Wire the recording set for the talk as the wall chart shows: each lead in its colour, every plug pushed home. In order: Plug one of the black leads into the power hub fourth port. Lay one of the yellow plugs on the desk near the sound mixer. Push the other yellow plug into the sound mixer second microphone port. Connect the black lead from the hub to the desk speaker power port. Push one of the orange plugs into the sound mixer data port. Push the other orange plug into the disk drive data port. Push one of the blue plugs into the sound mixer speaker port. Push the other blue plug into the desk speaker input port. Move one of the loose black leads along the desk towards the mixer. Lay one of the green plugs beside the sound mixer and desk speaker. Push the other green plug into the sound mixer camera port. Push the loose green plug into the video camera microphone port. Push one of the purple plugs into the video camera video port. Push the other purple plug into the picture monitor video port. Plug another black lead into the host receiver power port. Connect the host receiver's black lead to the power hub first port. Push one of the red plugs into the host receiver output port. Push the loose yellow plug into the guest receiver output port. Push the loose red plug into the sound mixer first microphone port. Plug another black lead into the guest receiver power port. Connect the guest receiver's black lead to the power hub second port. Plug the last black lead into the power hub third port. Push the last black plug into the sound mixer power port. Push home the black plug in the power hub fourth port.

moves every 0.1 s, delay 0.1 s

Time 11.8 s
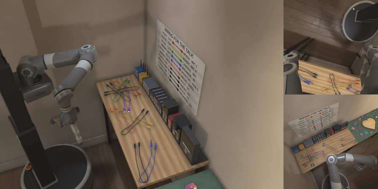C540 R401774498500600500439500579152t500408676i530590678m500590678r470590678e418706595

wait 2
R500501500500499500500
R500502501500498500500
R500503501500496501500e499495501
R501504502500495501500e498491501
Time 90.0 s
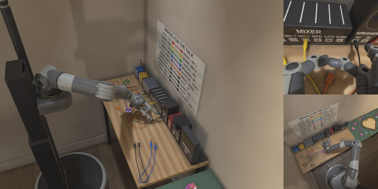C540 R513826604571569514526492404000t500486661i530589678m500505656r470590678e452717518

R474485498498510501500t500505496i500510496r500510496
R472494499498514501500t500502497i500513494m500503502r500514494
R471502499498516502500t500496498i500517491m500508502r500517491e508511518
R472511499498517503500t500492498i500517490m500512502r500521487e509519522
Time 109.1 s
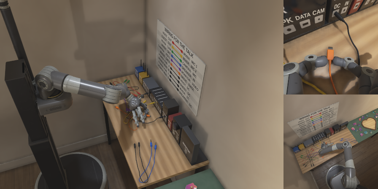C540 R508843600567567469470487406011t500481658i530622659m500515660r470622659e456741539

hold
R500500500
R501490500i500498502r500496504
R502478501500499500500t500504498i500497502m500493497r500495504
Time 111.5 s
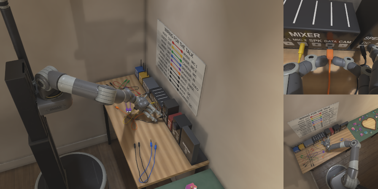C540 R522834607570568521533495406009t500481658i530597675m500514660r470597675e452725519

R506499502t500513493m500480488
R505499501t500515491i500499500m500477485
Rt500516491m500476484
Ri500501500m500475484
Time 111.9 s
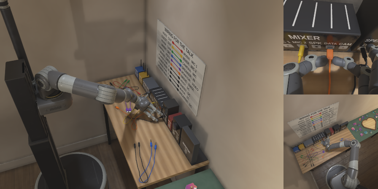C540 R523834607570568521533495406009t500481658i530595676m500514661r470596676e452724520

Rt500517490m500474483r500501500
hold
R503500501500501499500t500518489m500473481r500499500
R504499501500502499500
R505499501
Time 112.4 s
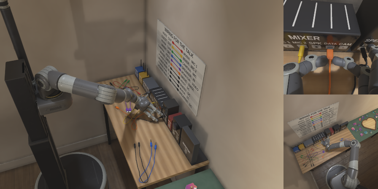C540 R523834607570568520532495405009t500481658i530596676m500514661r470597675e452725520

R507500501
R509500502
R511501503499500500500i500499500m500472481r500499501
R512501503499501499500
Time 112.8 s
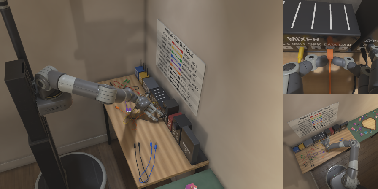C540 R524834608571568519530496405009t500481658i530596676m500514661r470596675e453725521

R512501502499502499500
R511500500500502499500
R510500500500501499500
R507500500
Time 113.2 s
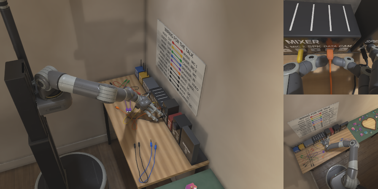C540 R525834608571568517527495404009t500482658i530596676m500514661r470596676e453726523

R504499500499500500500
hold
hold
R502500500
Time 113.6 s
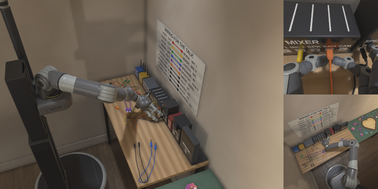C540 R525834608571568516526495404009t500482658i530595676m500514661r470596676e454725523

R500500500500500500500e500503496
Rt500512493i500507497m500480487r500507497
R500500500t500500497i500517491m500497494r500517491
Rt500492500i500525484m500509498r500517490
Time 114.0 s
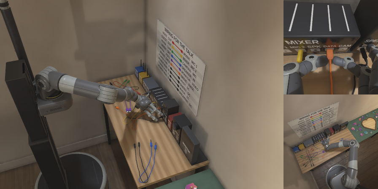C540 R525834608571569516526495404009t500482658i530597675m500514661r470597675e453726522

Rt500491501i500521485m500511499r500517488
Rt500492501i500513489m500512501r500513490
Rt500496500i500506495m500505501r500511491
hold
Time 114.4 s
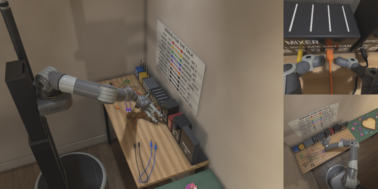C540 R525834608571568516526495404026t500474658i530622659m500523660r470618662e453726522

hold
hold
hold
R492492503500497500500
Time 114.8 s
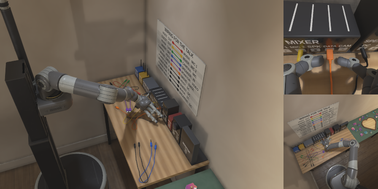C540 R525834608571568516526495404029t500473658i530625657m500525660r470624657e453726522

R483485505500493499500
R475484503499485499500
R469488501499476499500t500505500m500496500
R467491500499473499500t500506500m500495500
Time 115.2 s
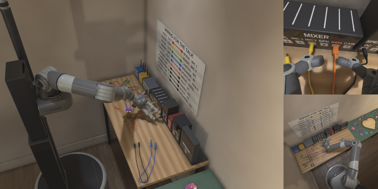C540 R514828610567568531547493412027t500474658i530624657m500524660r470625657e450718515

R468493499500472500500m500495500
R470495499500472500500t500503498i500498501m500494497r500498502
R472497499500473500500t500501500i500500499m500498500r500501500
R473498498500474500500t500502498i500499501m500493497r500498502
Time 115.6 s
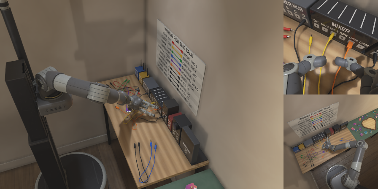C540 R502826610553568552575492434017t500478657i530623658m500518659r470624658e445712507

R474499498500474500500t500507496i500496504m500486493r500496504
R474500499500474500500t500500501i500501499m500502501r500500499
R475500499500475500500r500502498
R475500499500475500500
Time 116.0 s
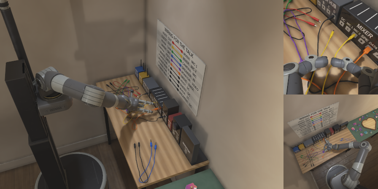C540 R488825610527568568595490472011t500481657i530623658m500515658r470623658e439710498

R475501499500474499500m500504502
R475503499500474499500
R475504500500473500500
R474505501500472500500
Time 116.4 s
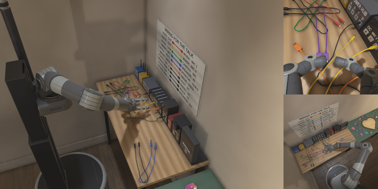C540 R476826610500568573599488511017t500479658i530625656m500519660r470625657e437714495

R473506502500472500500
R474508502501472500500
R476510503501473500500
R480513505500480500500
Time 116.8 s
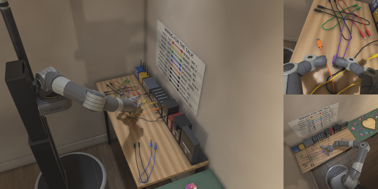C540 R465829610474567569588487545017t500479658i530625656m500519660r470625657e440718499

R485513506500488500500
R491509504
hold
hold
